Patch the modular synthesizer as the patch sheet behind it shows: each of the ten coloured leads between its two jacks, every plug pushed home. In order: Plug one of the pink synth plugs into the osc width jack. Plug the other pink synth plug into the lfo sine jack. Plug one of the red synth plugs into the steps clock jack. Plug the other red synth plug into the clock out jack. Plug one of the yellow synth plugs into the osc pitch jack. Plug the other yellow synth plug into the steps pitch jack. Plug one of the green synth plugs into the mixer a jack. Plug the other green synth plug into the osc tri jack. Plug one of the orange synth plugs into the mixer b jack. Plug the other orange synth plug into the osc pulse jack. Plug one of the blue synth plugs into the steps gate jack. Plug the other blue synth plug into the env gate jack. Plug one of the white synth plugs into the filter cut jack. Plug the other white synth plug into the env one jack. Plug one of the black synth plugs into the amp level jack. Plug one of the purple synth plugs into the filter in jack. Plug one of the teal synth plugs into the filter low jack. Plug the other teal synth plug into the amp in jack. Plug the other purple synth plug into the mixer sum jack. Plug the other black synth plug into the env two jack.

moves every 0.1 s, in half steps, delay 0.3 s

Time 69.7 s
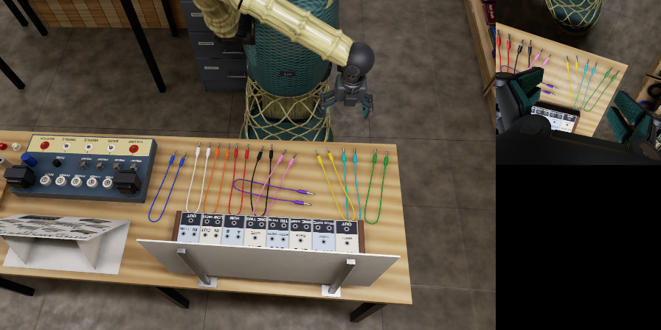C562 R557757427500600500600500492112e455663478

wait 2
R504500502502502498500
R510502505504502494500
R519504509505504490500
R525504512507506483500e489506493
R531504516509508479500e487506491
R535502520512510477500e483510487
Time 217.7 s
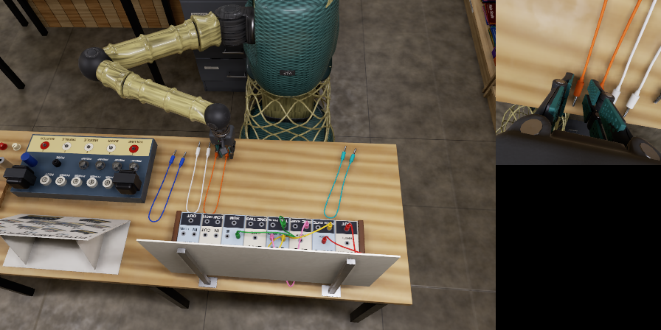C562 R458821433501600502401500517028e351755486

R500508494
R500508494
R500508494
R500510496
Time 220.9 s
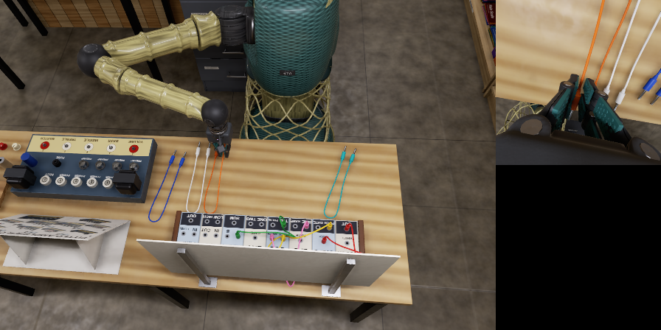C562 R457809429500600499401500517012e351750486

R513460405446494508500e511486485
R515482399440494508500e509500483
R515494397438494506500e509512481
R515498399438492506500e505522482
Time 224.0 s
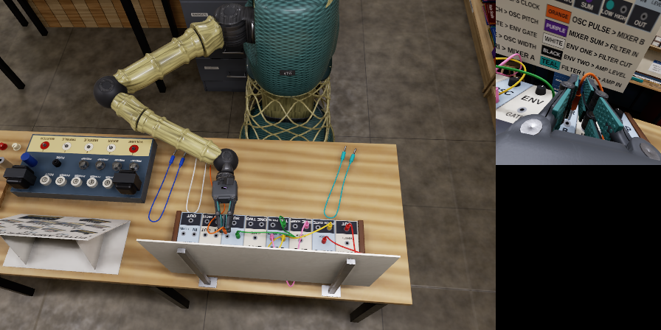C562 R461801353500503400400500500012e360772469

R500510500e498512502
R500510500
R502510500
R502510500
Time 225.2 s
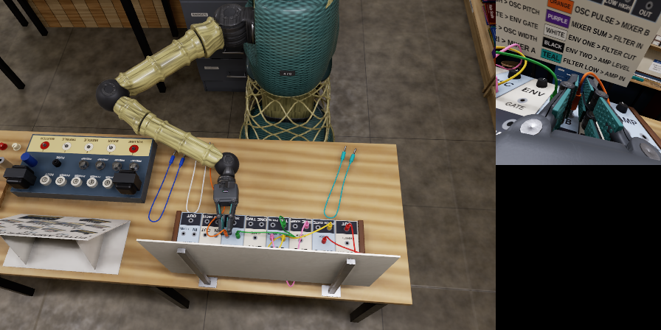C562 R461807353500502400400500500012e360776468

R500520500
R500524500
R500522500
R502520500
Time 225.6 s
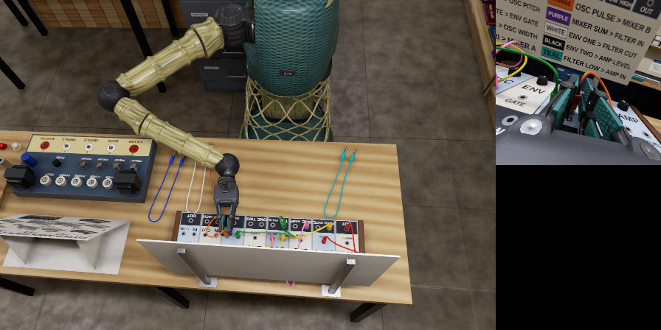C562 R461808353500501400400500500012e360777468

R502520500
R500520500
hold
hold
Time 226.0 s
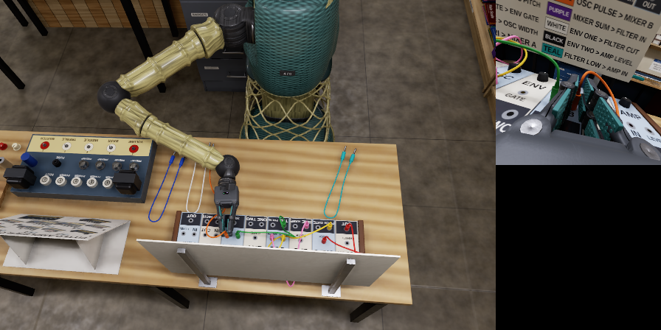C562 R461811353500501400400500500012e361778468

R500510500504498500510
R500502500504498500508
R500498506
R501488518
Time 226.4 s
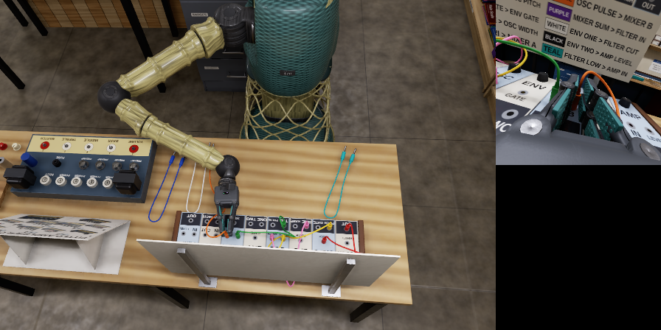C562 R461811353500501400400500500012e361778468

R503488540
R500488560
R501484574
R499476576500502500513
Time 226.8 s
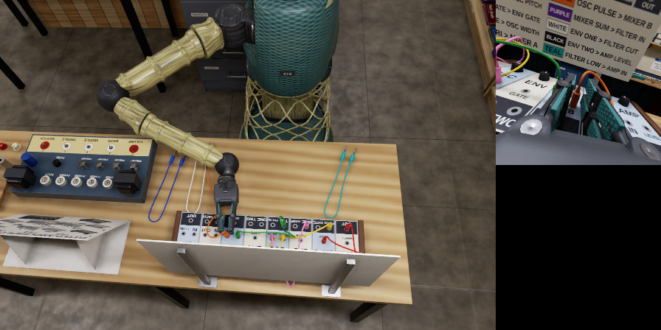C562 R461810355501502400400500499020e360778469

R502466558
R502458534500500500531
R501466516
R500478504
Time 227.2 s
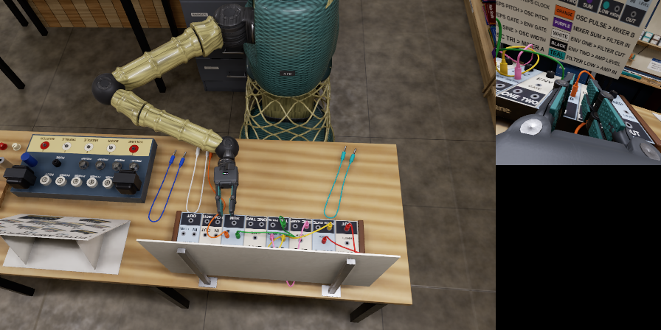C562 R461806371500503400400500500033e355776476

hold
hold
hold
hold
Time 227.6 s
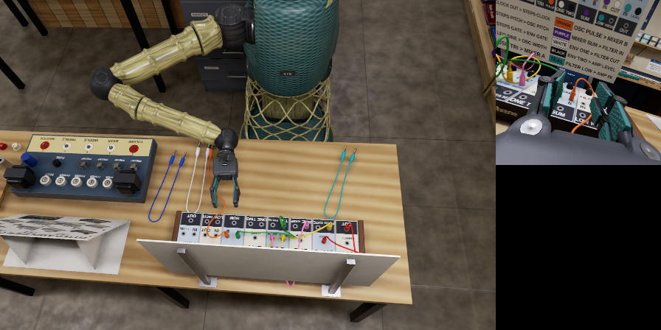C562 R461800374501503400400500499056e353773479

R500492502
R500482502
R502456500
R502428500e498474506
R502402502
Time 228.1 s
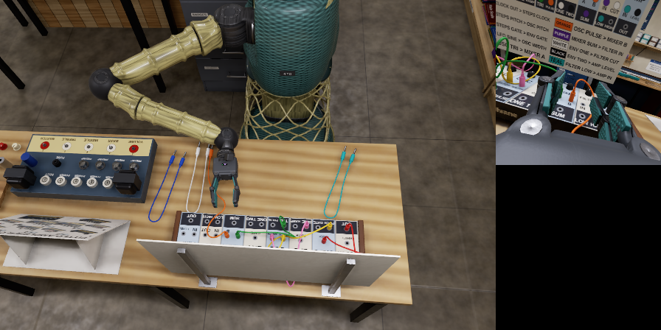C562 R461799374501503400400500499056e353773479

R502384506
R504376522508500501500
R505376540518502501500
R507388564528502500500
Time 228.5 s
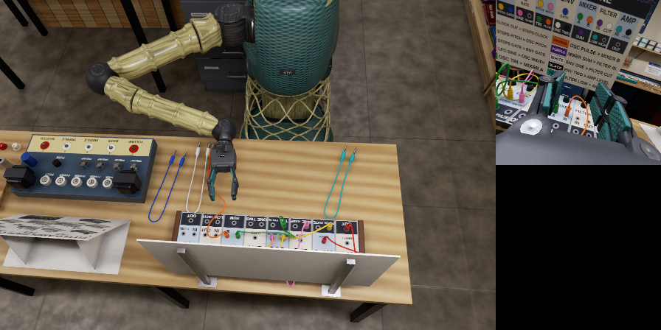C562 R461782374501503400400500499056e352767481

R508402578536502499500
R508416586540502501500e502426534
R506428590542502501500
R501444598546504499500
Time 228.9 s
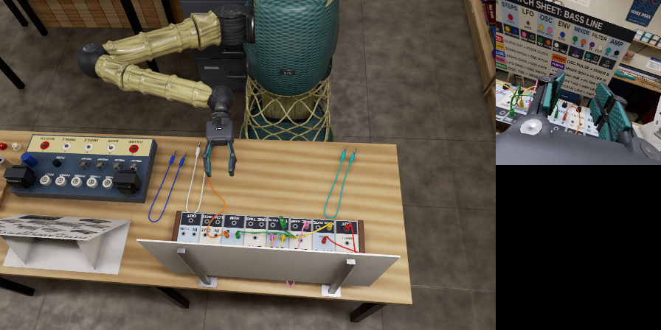C562 R462757384500518402400500500056e351750486

R492472615552504498500
R483510628558504500500
R473552622562504498500e485500539
R465580603562504498503e484522529
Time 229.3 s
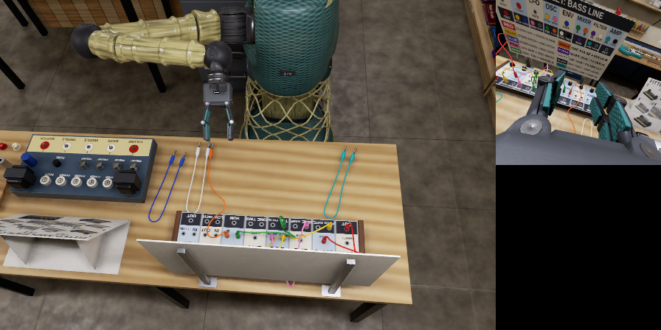C562 R462743405498548412400500502056e352735494

R461594573564504497500
R459594547564506497503
R458594525564506497500
R459594511562504498500
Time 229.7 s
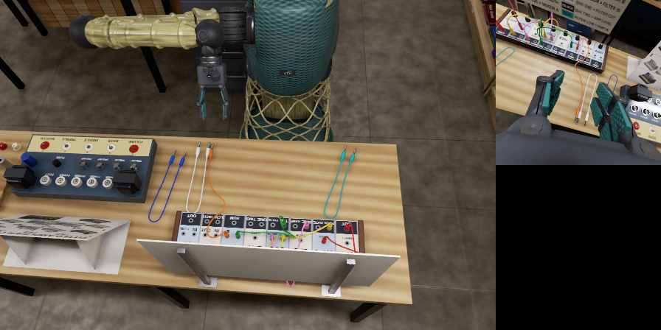C562 R456755430497581441400500504059e348734504

R460594505556504496500
R468594504546504497500e495540484
R480592501530502500500e493540486
R488592501516502501500e494536494
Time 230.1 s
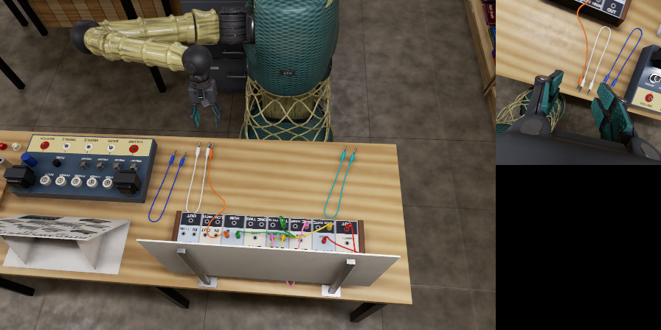C562 R447774435499598482400500507061e346741505

R496590500
R500588500
R500588500500500500500
R500586500
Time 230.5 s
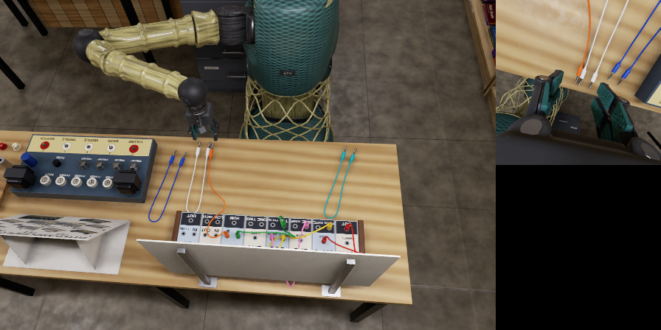C562 R443795436500600502400500509061e345749503

R500572500
R502554500
R502532500
R502514500e498514500
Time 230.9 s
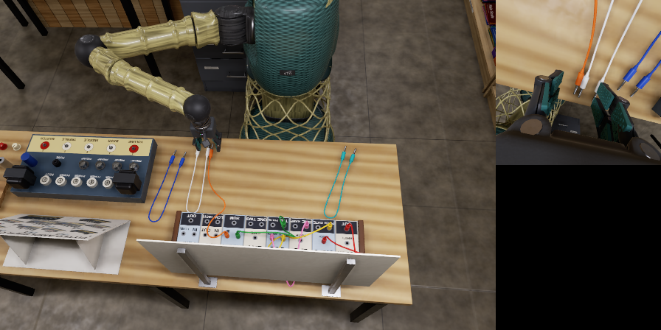C562 R443814436500600503400499509061e344755502

hold
R500500502
hold
hold
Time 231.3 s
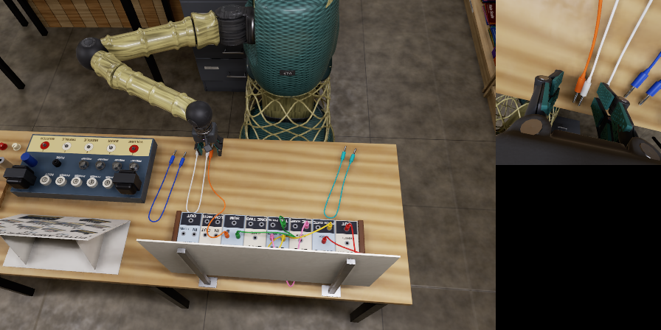C562 R443820436500600503400500509061e344758502

hold
R500498500500498500500
R500496500502492500500
R500494500506482500500
R498492500510472501500
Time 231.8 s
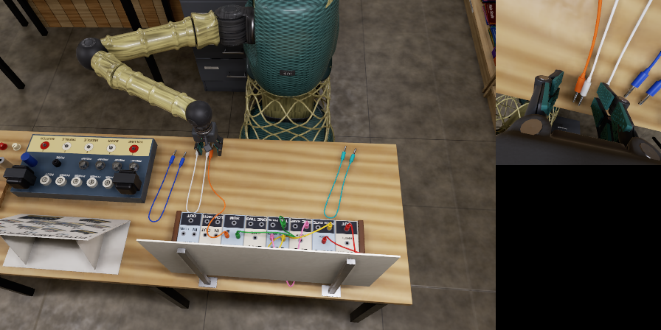C562 R443820436500600503400500509061e343758502

R496492502512460501500
R496494502514450503500
R496496502516446505500
R496498500517446507500
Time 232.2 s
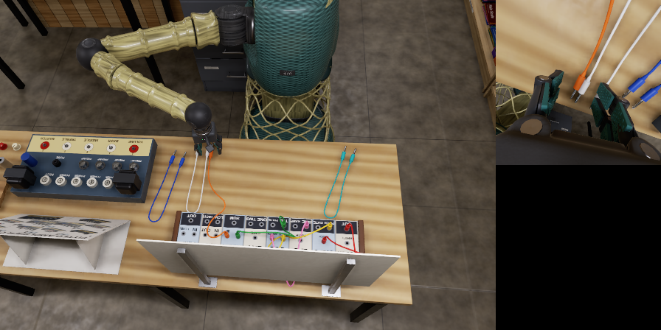C562 R442819436499600508400499492061e344758501

R494498502517446509500e515496463
R494500502515446511493
R494500500513446511500
R494498500513446513483
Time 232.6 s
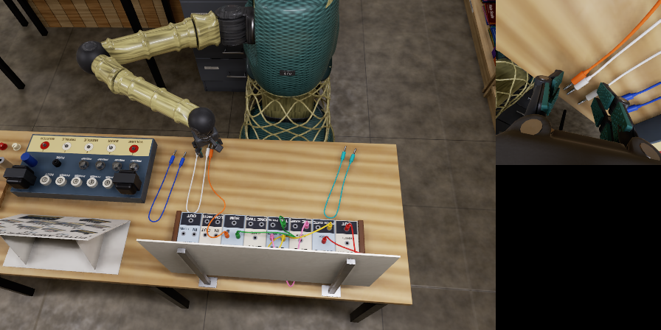C562 R441818437490598517412500453061e347755495

R494498502511446515500e524460466
R494500500509446515494e530428472
R496500500509446515500e536414473
R496502500507448516500e538416477
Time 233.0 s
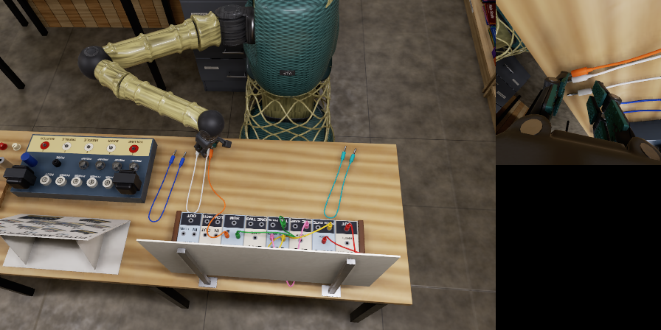C562 R439818437474594520438500421044e350754487

R496504498503456514500
R496506500503466510500
R496508500502478506500
R498506500500488504500
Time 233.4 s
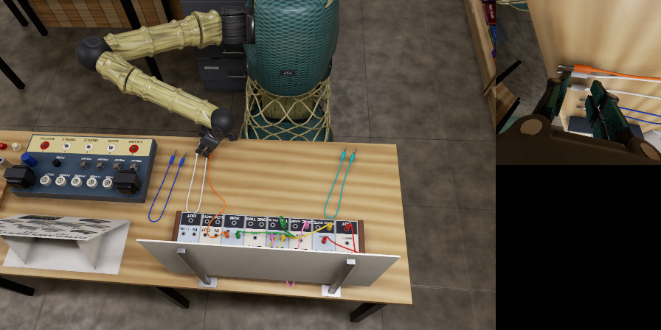C562 R438819437457590511474500404038e357737482

hold
hold
hold
R502500500
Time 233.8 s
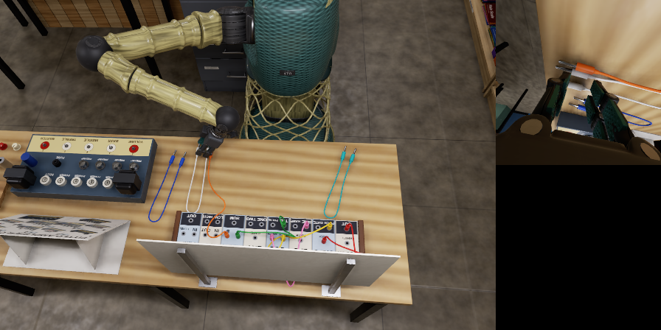C562 R437820437452588506488500401038e359735480

R502504500
R502508500
R500512500
R500512500
R500510500
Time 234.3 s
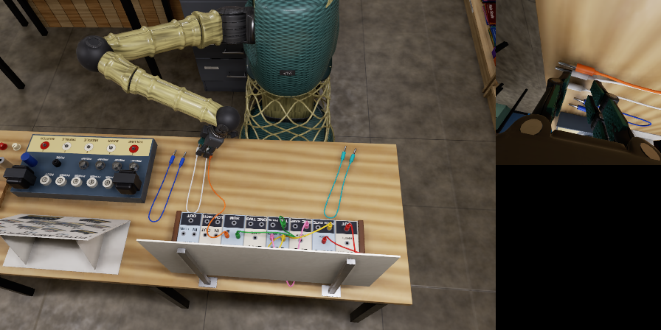C562 R437821437452588506488500401038e359735480

R502510502
R502510502
R500500500500500500497
hold
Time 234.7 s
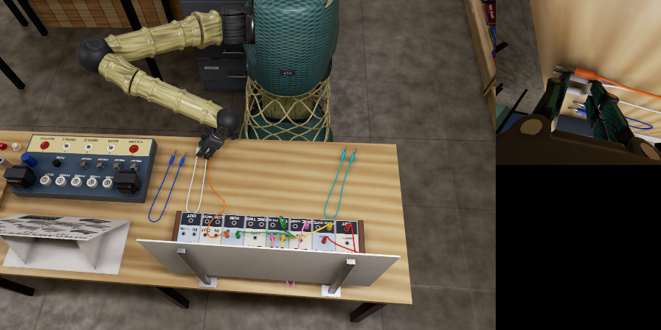C562 R437823437452587506488500401038e359736479

R498500500500500500496
hold
R502500500
hold
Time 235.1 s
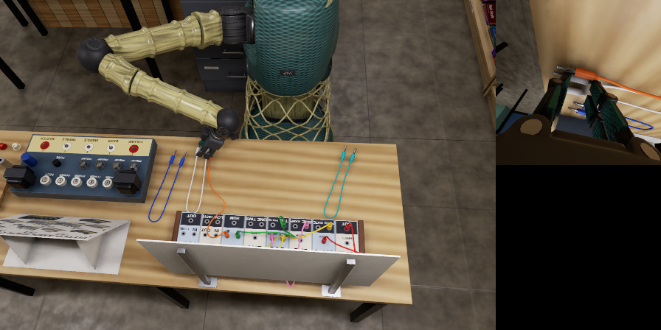C562 R437823437452588506488500401035e360736479

hold
R504500500
R508500499
R518500499500500500503
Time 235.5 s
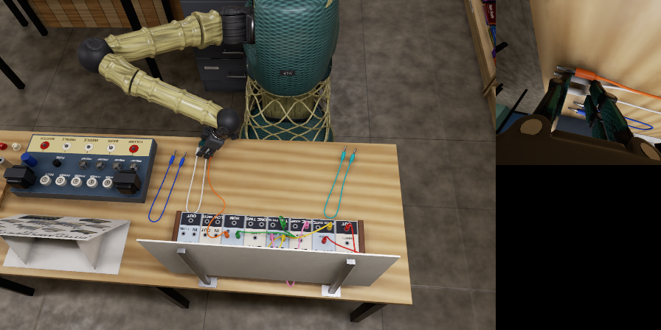C562 R437823437452588506488500401034e360736479

R530500498
R536500495
R536500495
R526500498
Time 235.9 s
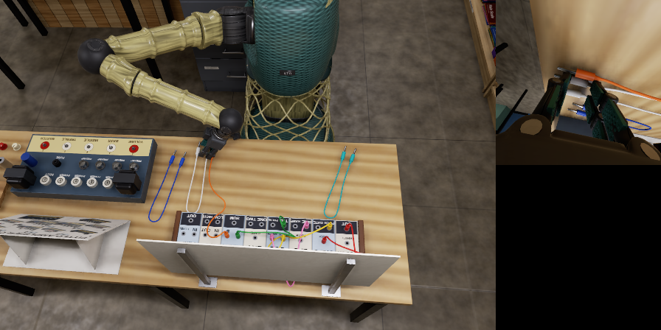C562 R440823437452588506488500401037e361735477

R516494499
R506482500
R502470500
R502472502
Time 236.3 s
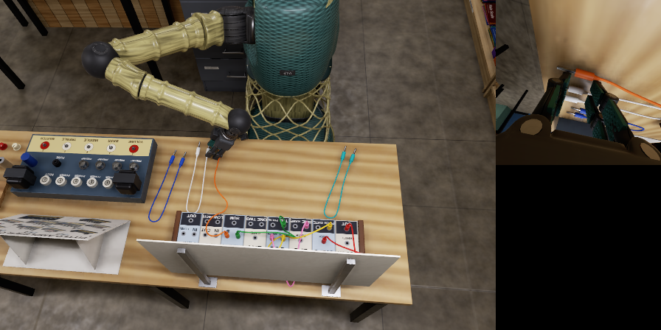C562 R446823436452587506488500401037e366733470

R502480500e503480508
R500490500e502482506
hold
hold
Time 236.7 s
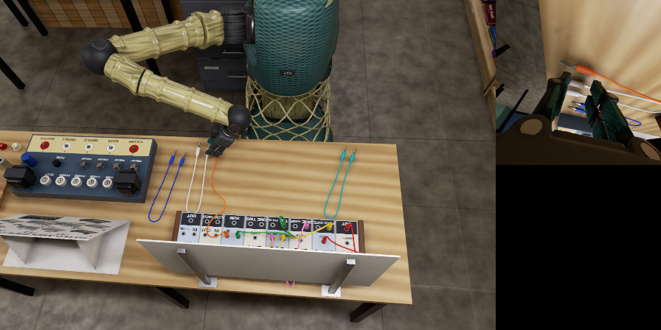C562 R447818436452588506488500401037e367730471

hold
R502500500500504500500
R502496500500508498500
R502494500500520494500
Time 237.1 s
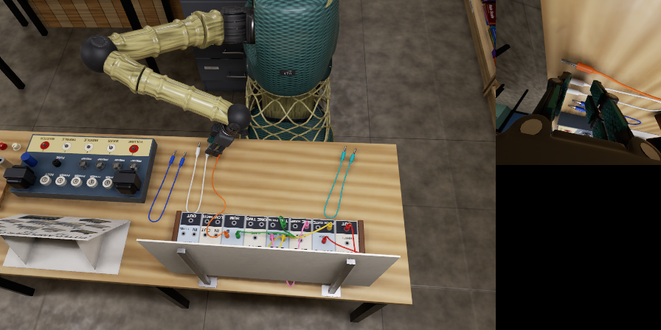C562 R447817436452588506488500401037e367728472

R502492500497532490500
R504494500495544488500
R506496502495554484500
R506498502493558484500e470520530
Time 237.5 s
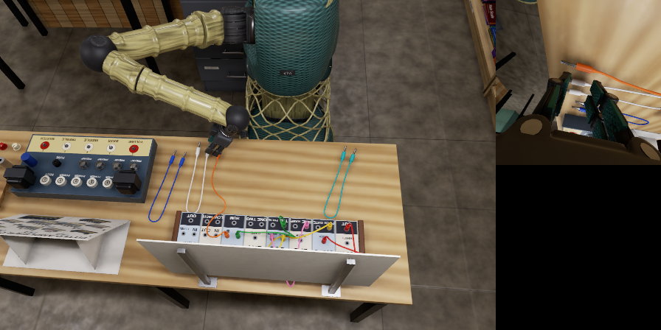C562 R447816436456589510477500403037e367728473

R504500502491558485500
R504500500489556487500
R506500500487558489508
R506500500485558489500
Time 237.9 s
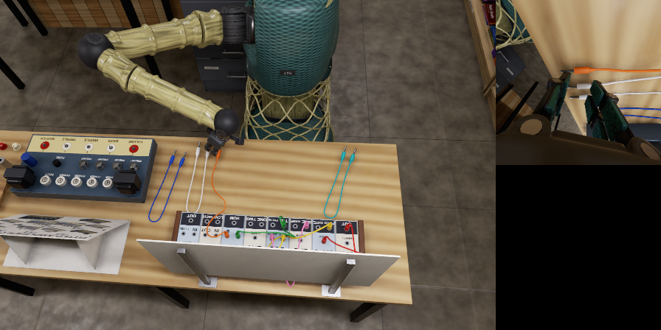C562 R448816436472594520441500419037e362731478

R506500500485558491517e471520540
R504498498485558493500
R504500498483558493506
R506500500484556495500
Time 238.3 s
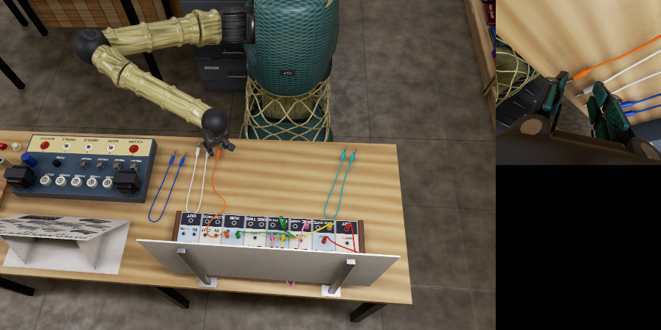C562 R449816436489597519412499452049e356734486

R506500502484554497500
R504502498486546499500
R502506498488538501500
R502514500492524501500
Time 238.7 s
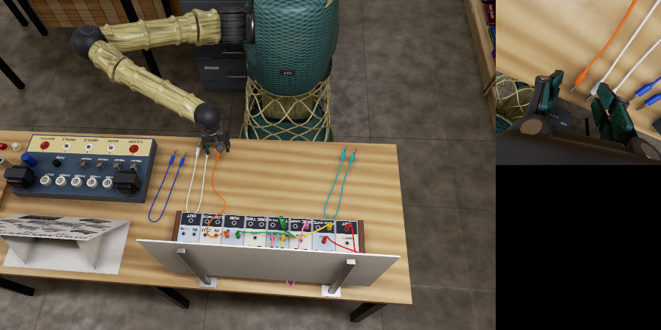C562 R450816436499599510400500494061e352736494

R502520500496510500500
R502518500500504500500
R502510500
R500504500
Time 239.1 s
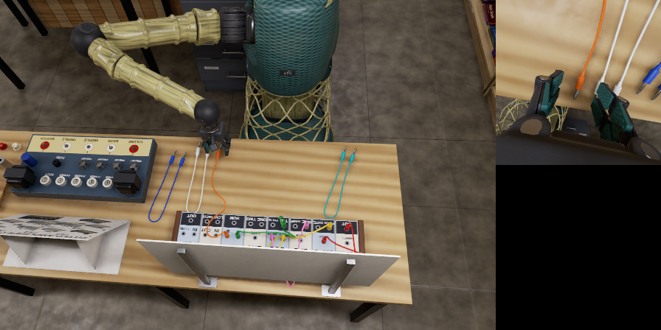C562 R450818435501600502402500518061e350737497

hold
hold
hold
R502500498500500500467
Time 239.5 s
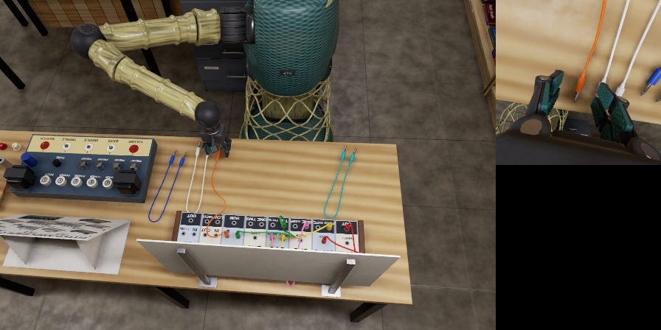C562 R450820435501600503402500519061e350738496

R500502494e500508496
R497504492
R497506490
R497506490500498500500
R497506492
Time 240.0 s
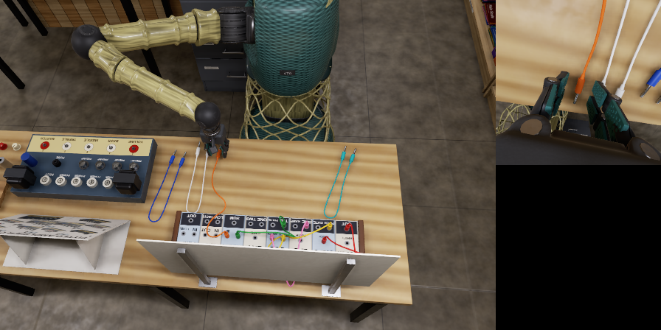C562 R450821434501600503402500519032e350738496

R497506492
R497506492
R499506492
R499506492
